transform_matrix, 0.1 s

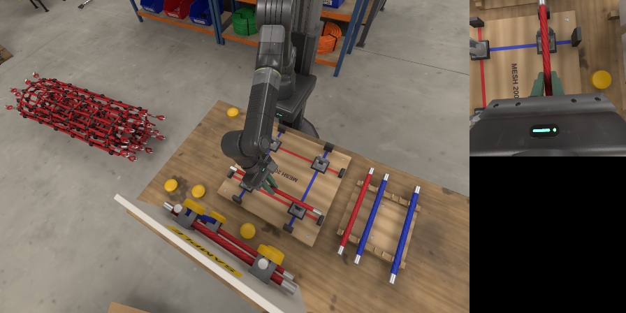R 615 251 91, -1 51 -86, 100 1 -1, 14. Base. Camera 887 381 817, -37 -37 -85, -54 83 -12
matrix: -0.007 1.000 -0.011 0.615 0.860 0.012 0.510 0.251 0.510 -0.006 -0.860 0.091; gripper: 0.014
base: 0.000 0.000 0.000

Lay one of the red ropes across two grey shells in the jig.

matrix: -0.004 1.000 -0.009 0.616 0.861 0.009 0.509 0.250 0.509 -0.006 -0.861 0.082; gripper: 0.000
